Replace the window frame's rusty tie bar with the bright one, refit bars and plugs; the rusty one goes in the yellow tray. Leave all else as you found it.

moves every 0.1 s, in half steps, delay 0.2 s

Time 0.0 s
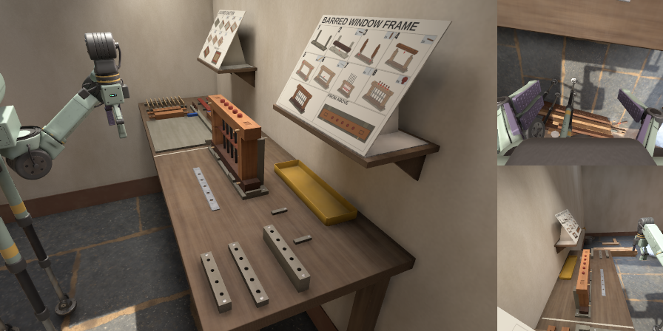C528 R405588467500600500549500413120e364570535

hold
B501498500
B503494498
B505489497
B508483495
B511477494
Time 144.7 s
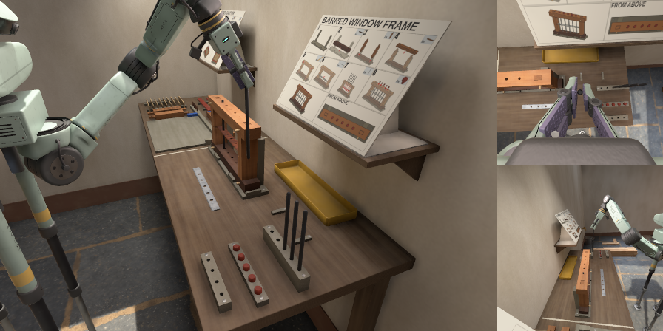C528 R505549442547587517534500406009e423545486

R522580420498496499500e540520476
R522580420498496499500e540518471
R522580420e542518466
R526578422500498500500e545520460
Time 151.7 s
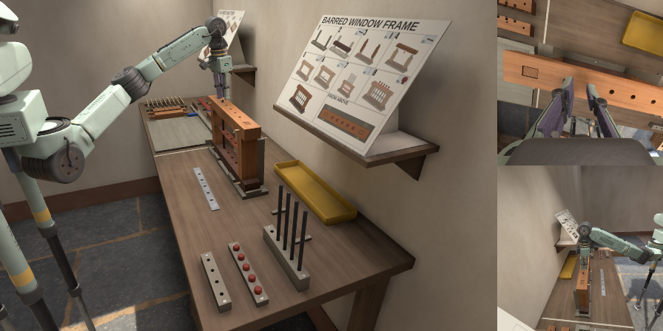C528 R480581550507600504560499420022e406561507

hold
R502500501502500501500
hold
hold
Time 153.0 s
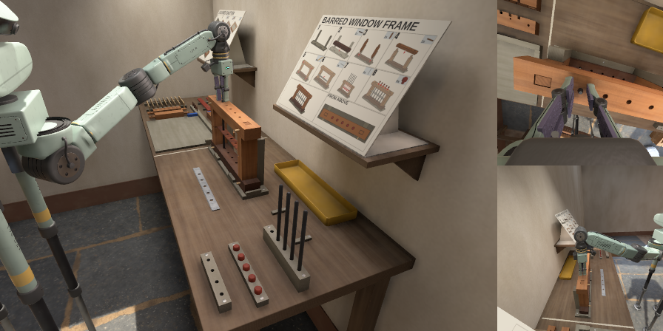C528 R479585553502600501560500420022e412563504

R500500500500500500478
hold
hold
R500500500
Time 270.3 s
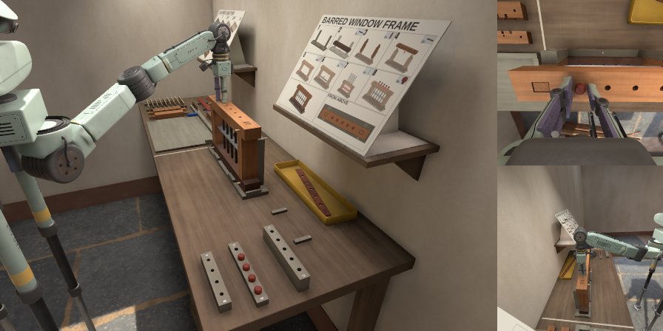C528 R478586552500600500539500408026e410561505

R504468469501500498500
R508482445
R508494419501500498500
R510500398502500496500e443502524
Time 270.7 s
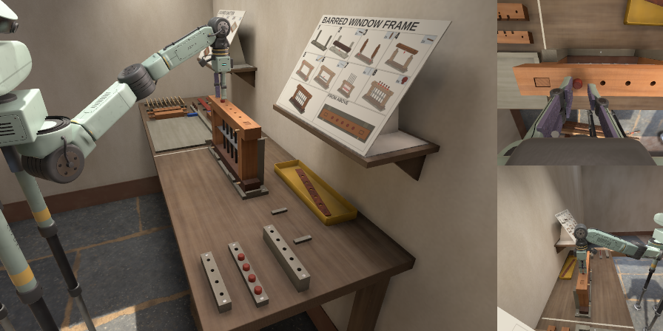C528 R479580548501600500539500408026e408558505

R511502385502500496500e452500517
R510504383500500496500e467500512
R511504384500500496500e480502507
R511504384500500496500e490500504
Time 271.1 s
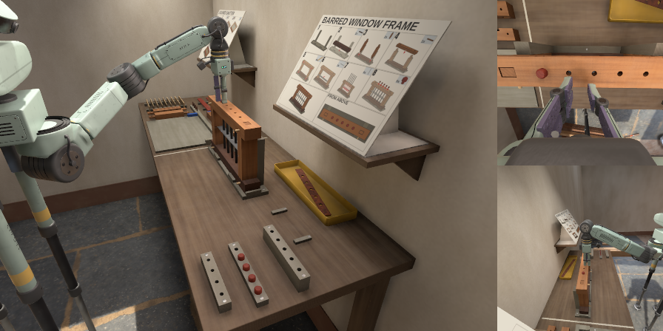C528 R481580527503600503539501408026e399559509

R512504382500500496500e498498499
R512504382498500495500e506496496
R513506384e514496493
R513508384499500497500e521494491
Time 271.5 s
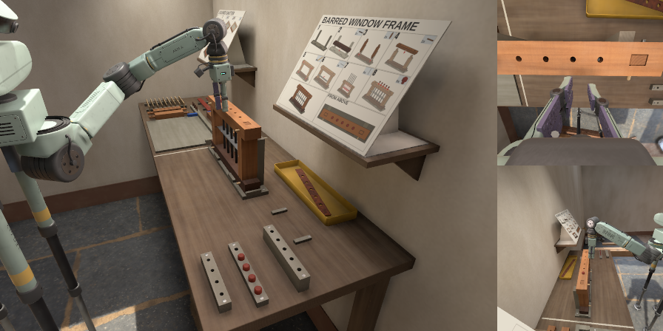C528 R483581504507600504539501408026e398558509

R512518388e526496489
R514530387e531500487
R516544394e538506487
R518552399e542510487
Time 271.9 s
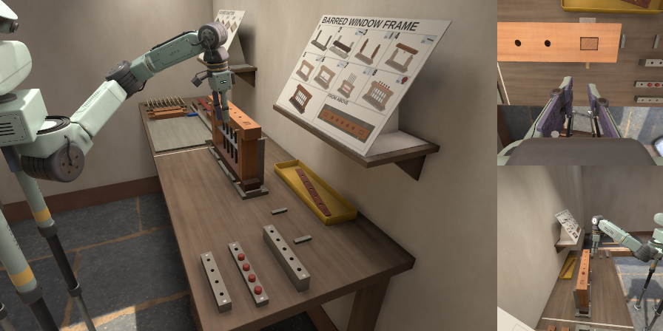C528 R486584480508600504539501408026e403557506

R516558405497500501500e545512486
R516560405497500503500e549514481
R517562405497500503500e553514476
R518562404497500503500e556516474
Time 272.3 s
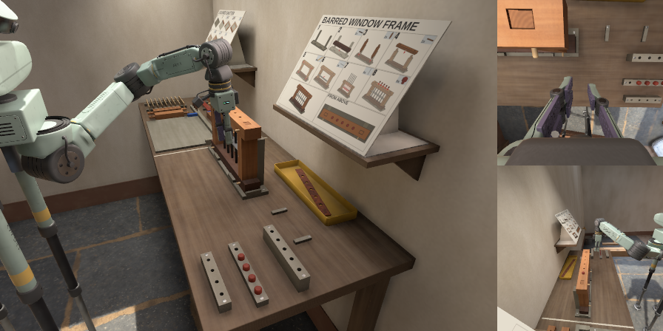C528 R489595459508600504539501408026e412559503

R518562404497500503500e561516469
R516562405498502504500e559518466
R516562405498500504500e562520461
R517562405e561522456
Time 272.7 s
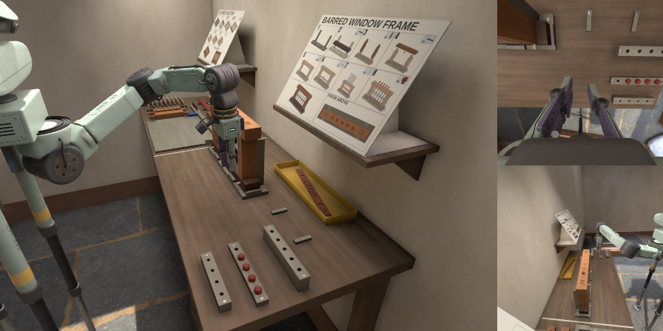C528 R493607440505600502539500408026e425562496

R517560405497500501500e560522454
R517560405497502503500e560524449
R518562404e560526443
R517564407497500503500e557532441
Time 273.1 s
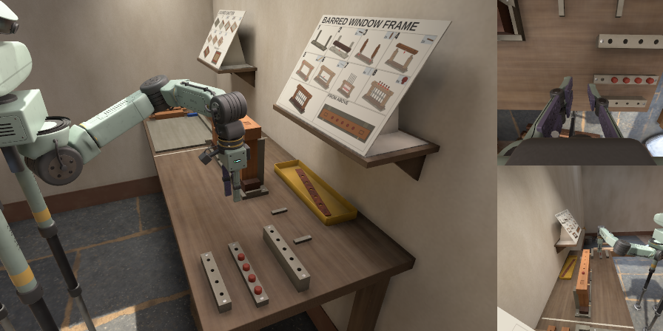C528 R496620420503600502539501408026e438566486

R515568415e552536443
R513572427497500501500e542536450
R508564456
R504552480
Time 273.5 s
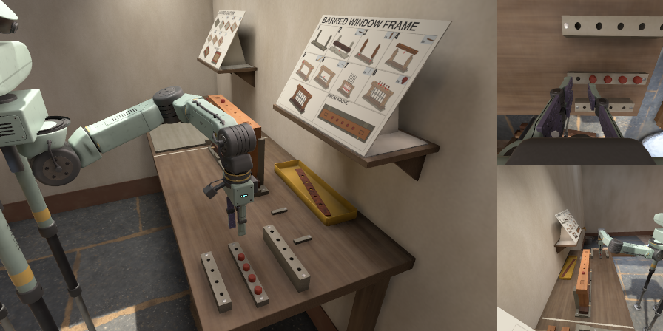C528 R500634401500600501539500408026e449573474

R502528496
R500510500
hold
hold
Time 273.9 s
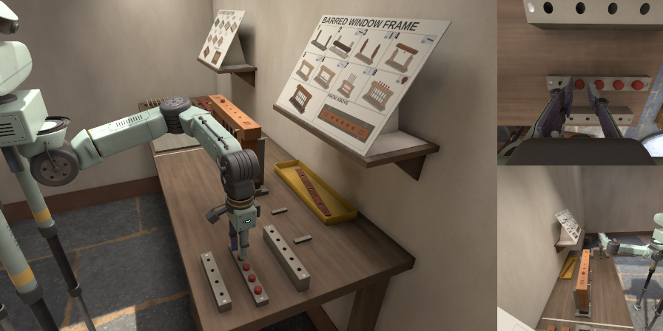C528 R500643397500600500539500408026e451577473

hold
R499516502
R499530502500500500485
R500528500
hold
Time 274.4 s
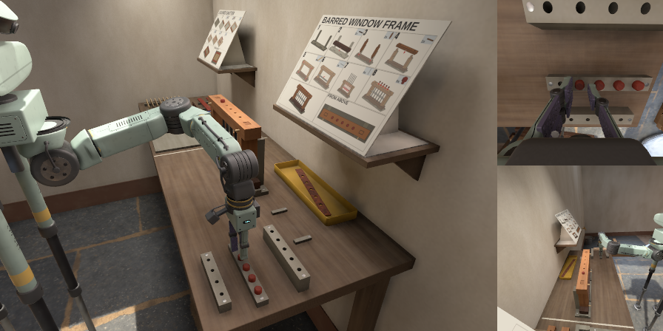C528 R500645397500600500539500408026e451579473

hold
hold
hold
hold
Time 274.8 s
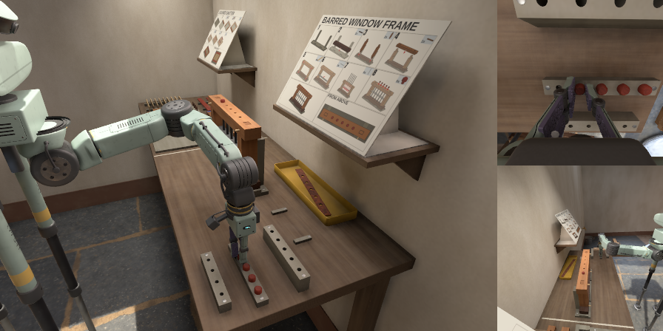C528 R500648397500600500539500408017e451580473

hold
R499478502
R498458504e493472501
R496440514
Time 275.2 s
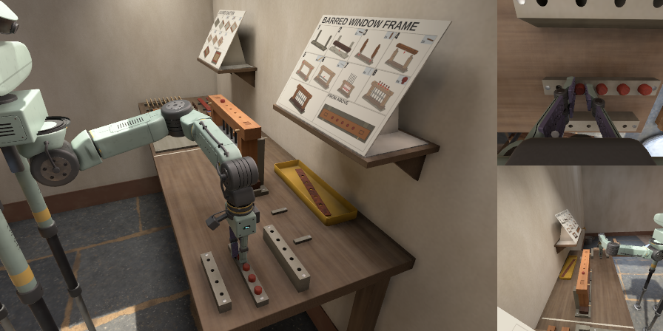C528 R500646397500600500538500408017e451579473

R494436530
R492432557503500499500
R488434577
R486434587501500498500e446464558
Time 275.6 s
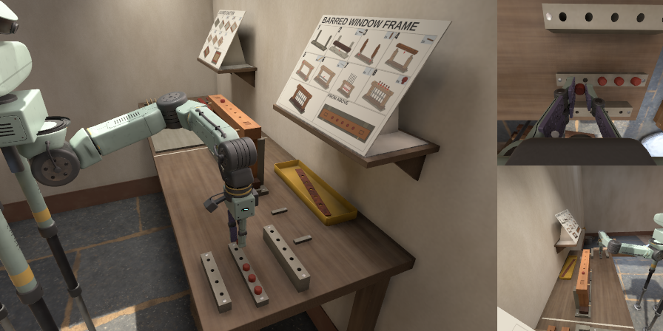C528 R499633404501600500538500408017e446572477

R483434593501500498500e440462557
R483434593502500496500
R483434593
R484434591503500499500
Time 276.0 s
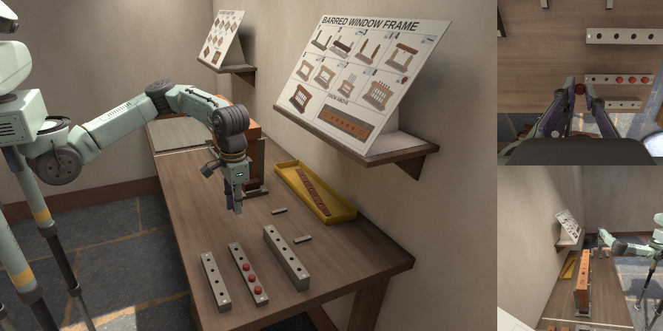C528 R496619422504600501538499408017e434566490

R484434591503500499500e442474536
R484436591503500497500e441474532
R484436591e442478530
R484434591503498499500
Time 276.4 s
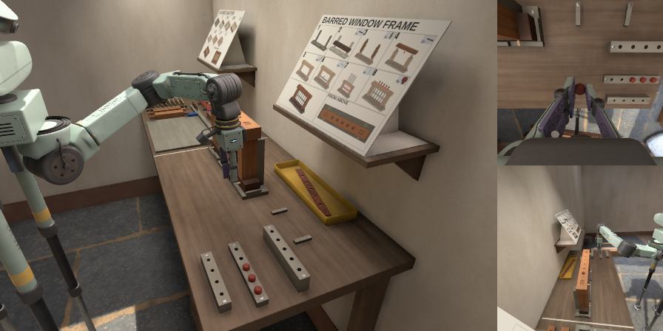C528 R492606441506600502538499408017e421561498

R485434589501498498500
R484436591502500496500
R483436593e453482515
R485438593503500499500e457480510
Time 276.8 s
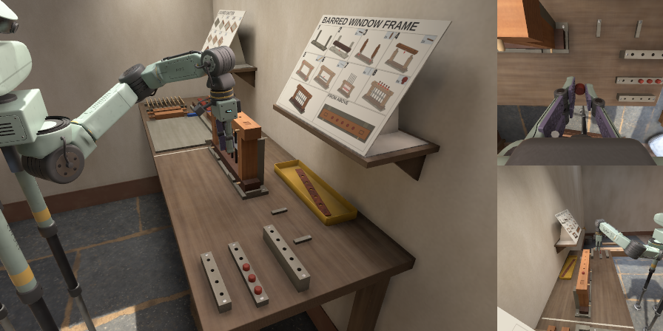C528 R489592460508600502539499408017e410558504

R486442596503500499500e462484508
R488458601e470494509
R490472608e476500510
R494488610500500504500e484506508
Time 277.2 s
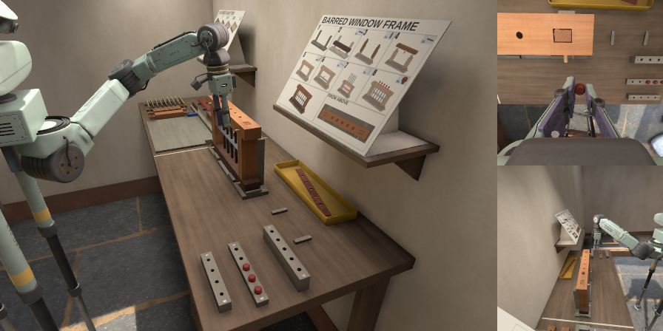C528 R486580480509600503538499408017e402556506

R495498612e490508509
R496504613500500504500e495510507
R496506615500498504500e503508503
R496506615500498506500e512506498
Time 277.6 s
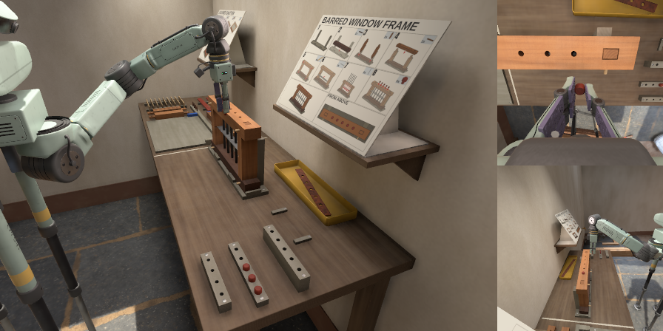C528 R485579504506600502538499408017e400557508

R496506613500500506500e522504494
R497506611500500504500e528502490
R497504607500500504500e537500483
R498502584e537498483
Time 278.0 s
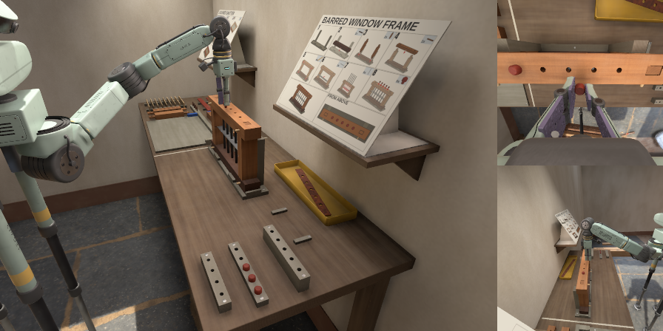C528 R483580527502600500539499408017e404558506

R500502558501500503500e534496481
R502502531
hold
hold
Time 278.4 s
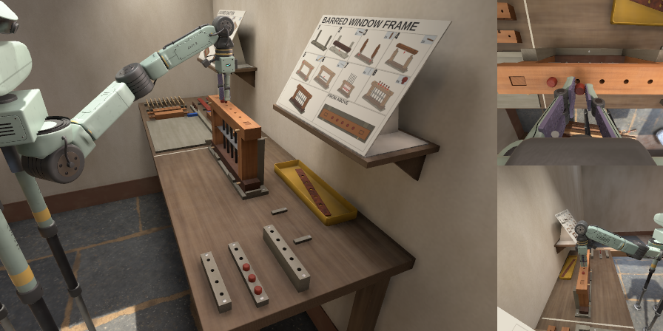C528 R483580541500600499539499408017e411558503

hold
hold
R501506498
R501510498
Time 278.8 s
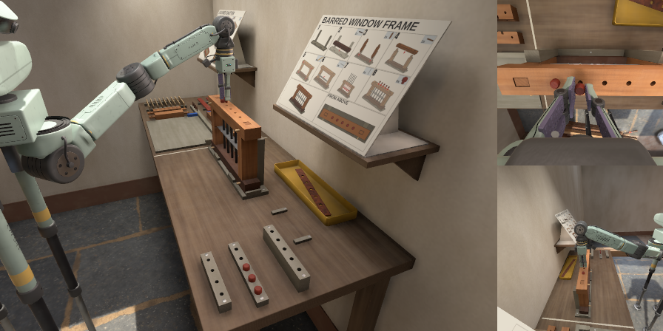C528 R483580541500600500539500408017e411558503

R500512500
R500510500
R500508500
R500508500
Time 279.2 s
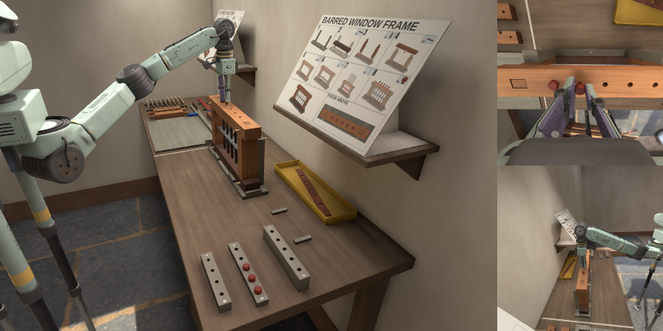C528 R483582541500600500539500408017e410559504

R500508500
R500510500
R500510500
R500512500
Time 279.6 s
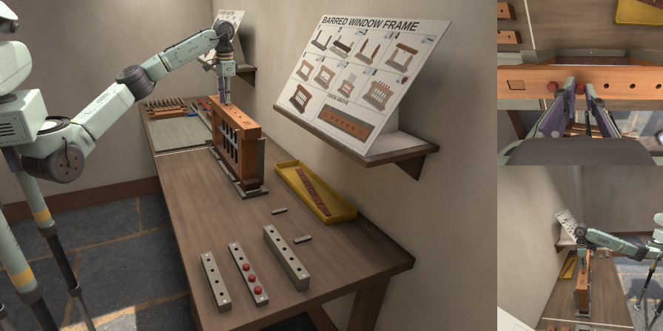C528 R483584541500600500539500408017e409560505

R500510500
hold
hold
R500500500500500500510
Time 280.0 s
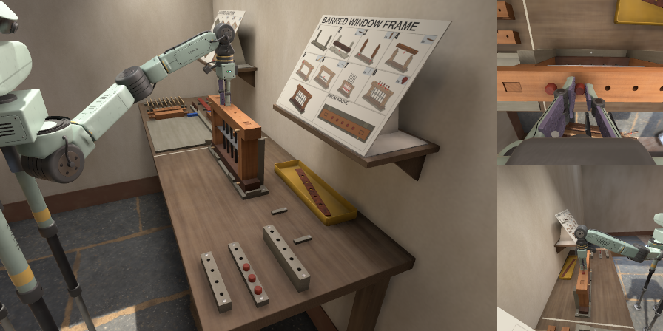C528 R483586541500600500539500408017e408561506

R500500500500500500509
hold
hold
R500496500
R499482497
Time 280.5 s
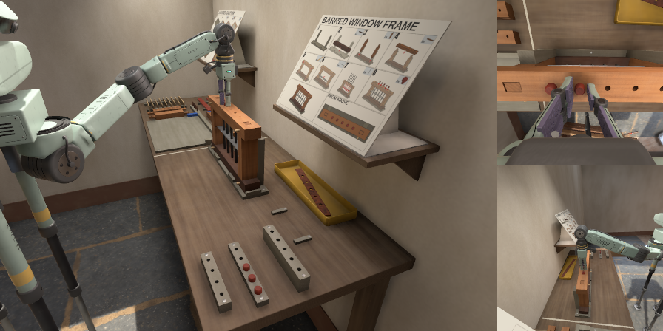C528 R483586541500600500539500408026e408561506

R500466489
R501468466503500499500
R504484439503500497500
R504496411502500496500e461498516
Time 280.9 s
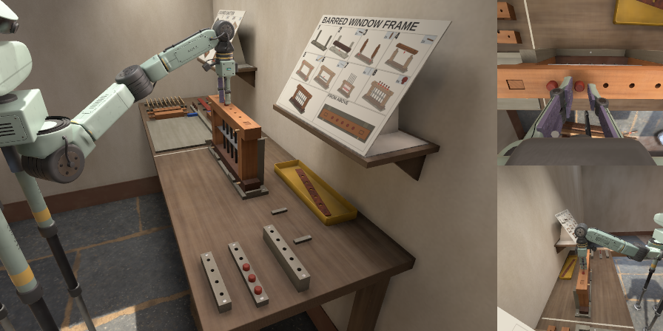C528 R483581539500600500539500408026e408559505

R504502391500500496500e462498514
R505502379500500494500e467498512
R504504380502500494500e477500508
R504504380500500496500e490498502
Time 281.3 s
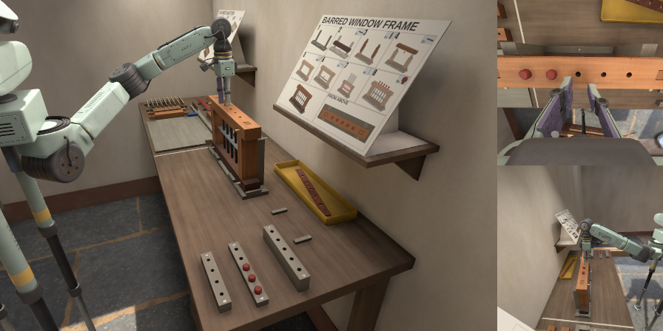C528 R484580520503600502539501408026e400558508

R505506379500500496500e501496498
R507508379500500496500e509496495
R508512382e519496491
R512524382499500497500e529498488
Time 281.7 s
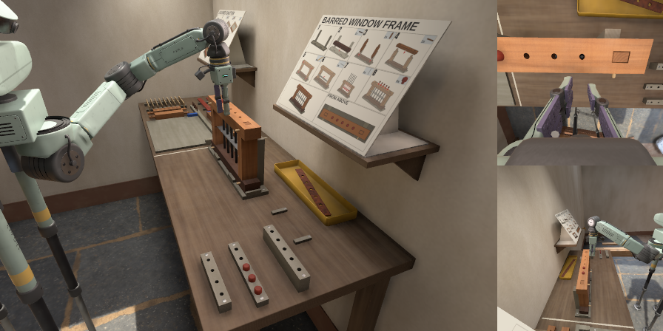C528 R485581495507600504539501408026e400557508

R515534385e534500486
R518546388497500501500e543506485
R518554395e551510482
R521560396497500503500e554512479
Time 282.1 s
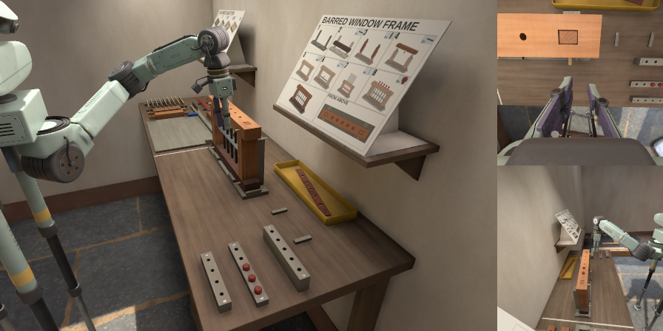C528 R487587472509599505539501408026e407557505

R521560398497502503500e556510474
R520558400497502503500
R521560398497500503500
R521560398
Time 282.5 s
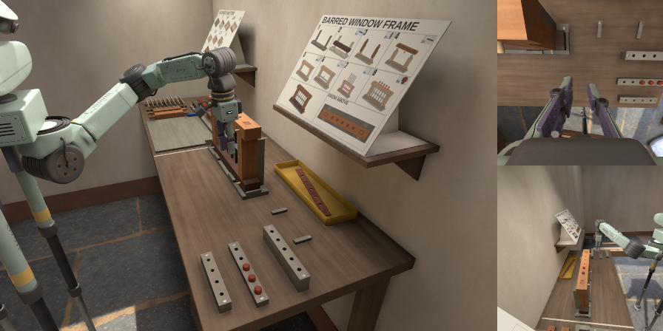C528 R492599450506600503539500408026e418559499

R521560398498500504500e564514455
R521558398e564514449
R521558398497500501500e563518446
R520558398497500501500e562524444
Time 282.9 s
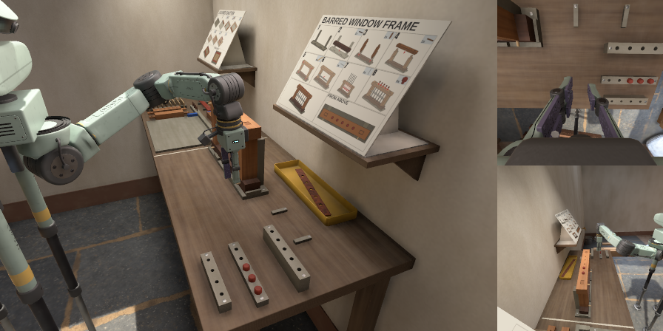C528 R496611429504600502539501408026e432563490

R520558400497500503500e560524438
R521560398
R520562400497500501500
R519566408497500501500
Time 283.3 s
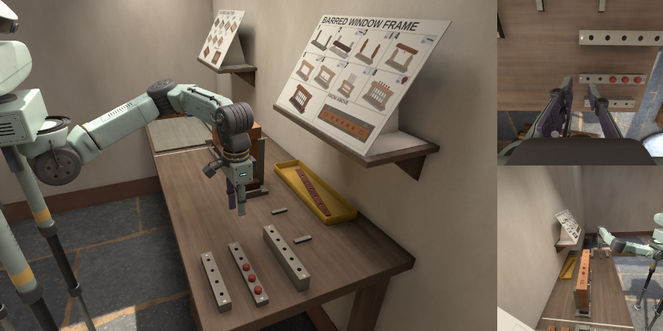C528 R500624408502600501539501408026e445568477

R516570420497500501500e542538440
R512564451e524526462
R505554478
R502530496
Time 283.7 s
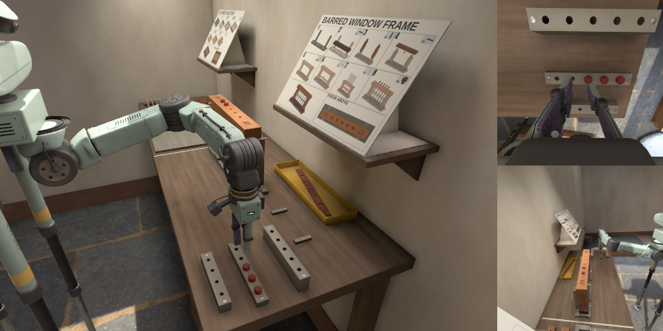C528 R503638390500600501539501408026e454575464

hold
R500500500500500500500
hold
R500504500
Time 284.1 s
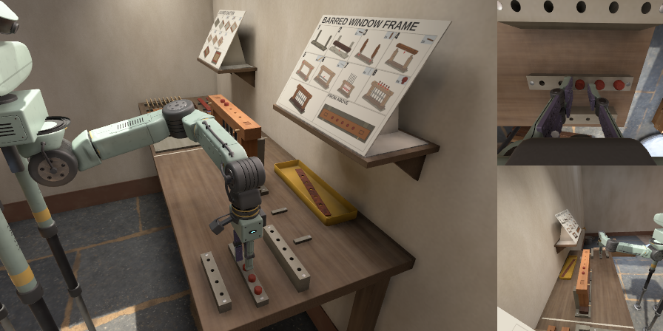C528 R504643388500600500539500408026e455577464

R500518500
R500530500
R500524500
hold
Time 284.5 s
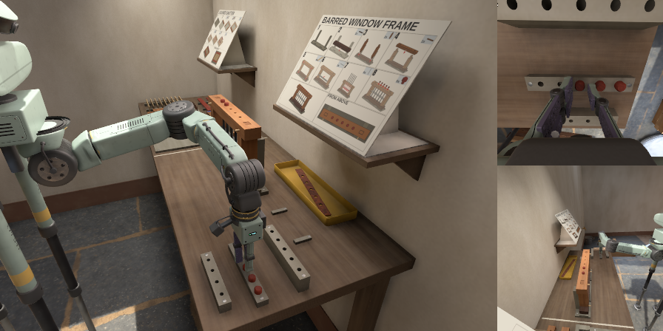C528 R504646388500600500539500408026e455579464

R500500500
R500500500500500500485
hold
R500500500
hold
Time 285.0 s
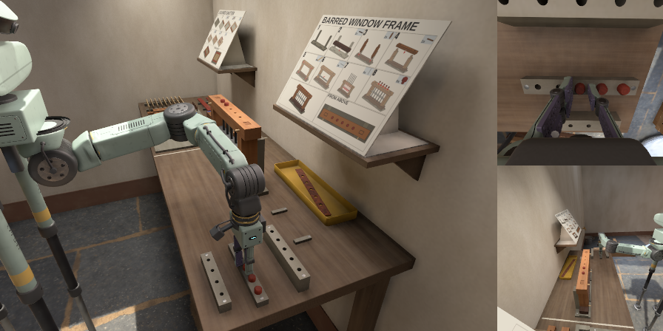C528 R504648388500600500539500408024e455580464

hold
hold
hold
hold
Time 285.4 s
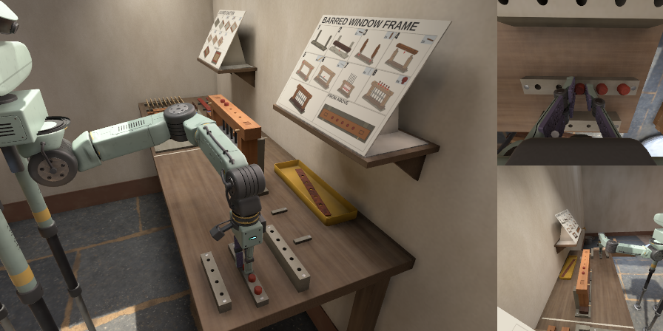C528 R504648388500600500539500408017e455580464

R500478500
R498454504
R497438518e485464515
R494434536
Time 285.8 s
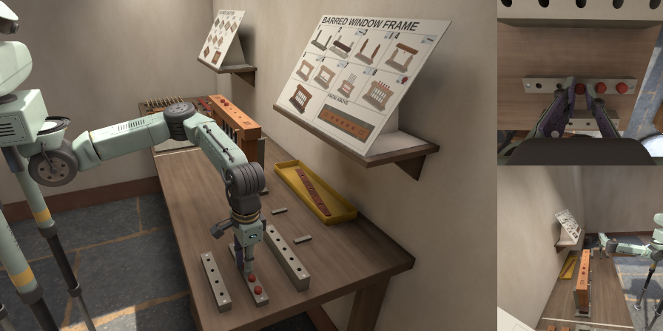C528 R504643389500600500539500408017e455578464

R488434564501500498500
R484434586
R481436598501500498500e445462570
R480434600503500499500
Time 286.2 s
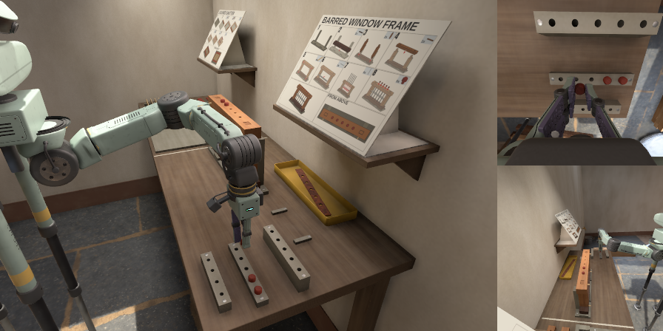C528 R501630400502600500539499408017e448571474

R478436599503500499500
R480436600503500499500
R480436602503500499500e436474556
R481436598503500499500e435472547
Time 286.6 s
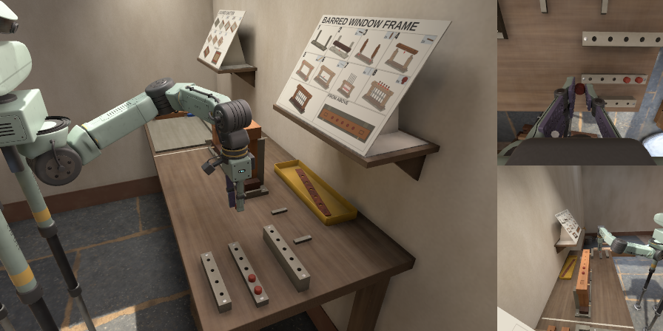C528 R497616421504600501539500408017e435565488

R481436598502500496500e434476544
R480436600e436482540
R480436600503500499500e441482534
R482438596503500499500e445484527
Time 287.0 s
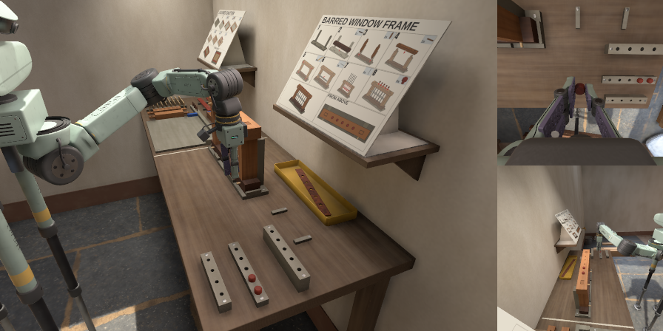C528 R493603442506600502539499408017e421560498

R481436598503500497500e447484524
R480436600e448486522
R482436601501500498500e452486517
R485442600501500498500e458488513
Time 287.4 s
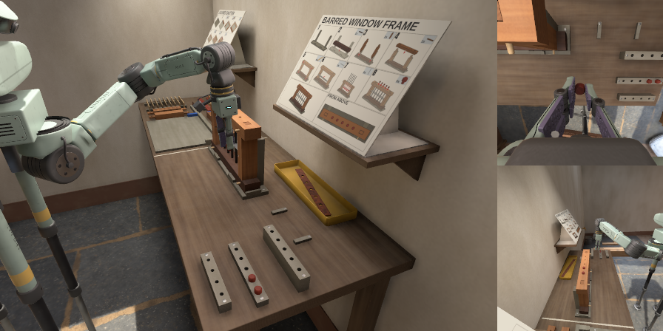C528 R489589462508600503539500408017e410557503

R488454608e465494511
R490468613502500501500e474500511
R498486616500500504500e488506508
R502496620500500506500e498508506
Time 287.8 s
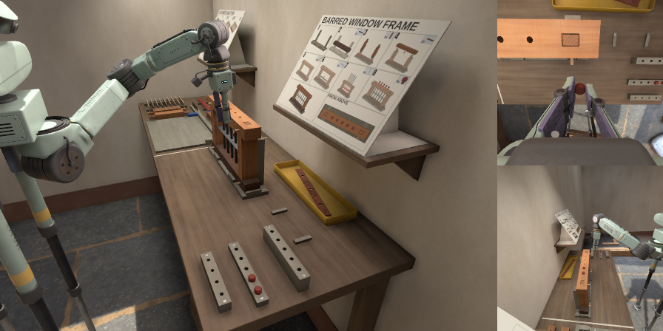C528 R486579484509600503538499408017e402556506

R506504617500500506500e508508501
R508506618500498506500e516506498
R508508618500498506500e525506493
R506506611500500506500e531502487
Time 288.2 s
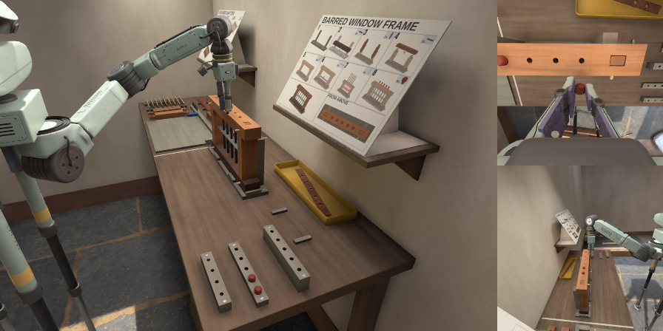C528 R487579509504600501539499408017e403557506

R506506591
R504504564501500503500
R503504534
hold
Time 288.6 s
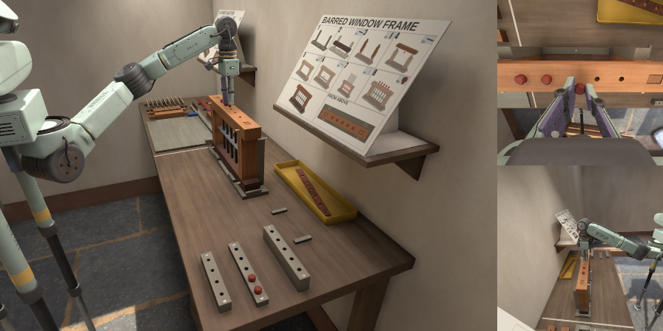C528 R487580528500600499539499408017e409558504

hold
hold
hold
R500504500
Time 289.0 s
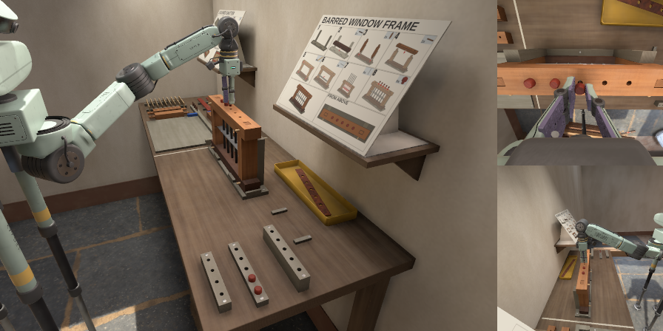C528 R488580529500600500539500408017e410558504

R500508500
R500512500
R501512498
R501510498
R500508500
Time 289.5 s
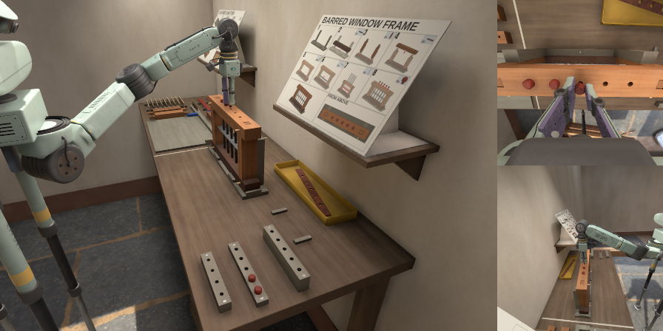C528 R488582529500600500539500408017e409559505

R500508500
R500510500
R500510500
R500512500
